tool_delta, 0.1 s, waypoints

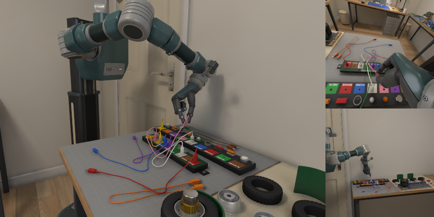R 86 189 693, 10 91 -39, -97 0 -26, 0, tips 10 36 124, 17 56 126, 7 45 64, -10 43 56, -22 42 51. Base. Camera 293, 1 21 98, 100 -3 0

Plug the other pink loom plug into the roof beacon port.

R487497499507510486500t502509498i501491497m500500500r500500500l501499501 B500500500
